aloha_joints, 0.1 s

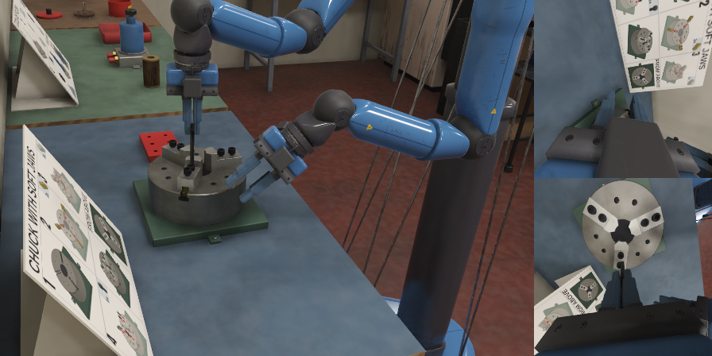R joints -29 46 65 0 -111 -52, 603 72 229, 0 0 -100, -99 17 0, 7. L joints 0 -9 119 0 -60 69, 543 217 166, 77 0 -64, 60 -35 72, 30. Torso joints 783. Base. Camera 783 1073 685, -28 -83 -49, -96 29 6
[0.004, -0.155, 2.082, 0.000, -1.049, 1.206, 0.32, -0.503, 0.807, 1.131, 0.002, -1.939, -0.900, 0.08, 0.783, 0.000, 0.000, 0.000]

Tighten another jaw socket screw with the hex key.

[0.003, -0.153, 2.079, 0.000, -1.049, 1.207, 0.32, -0.506, 0.813, 1.120, 0.002, -1.935, -1.385, 0.00, 0.783, 0.000, 0.000, 0.000]
